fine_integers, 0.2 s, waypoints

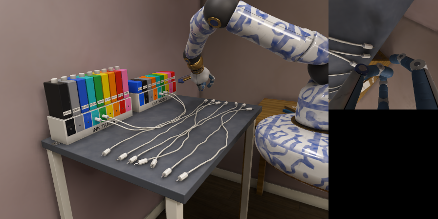R 573 -253 82, 13 -71 -70, 12 -68 72, 23, tips 0 12 126, 20 12 147, -20 12 147. Base. Camera 36 803 352, 57 -76 -31, -81 -59 -4
57281,-25343,8174,23327,2068,920,2285,0,1233,12648,1964,1187,14666,-1969,1188,14675,0,0,0

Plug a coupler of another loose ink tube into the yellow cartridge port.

56906,-25725,7359,23226,1554,664,2261,0,1235,12667,1964,1187,14676,-1948,1197,14664,17,-2,0
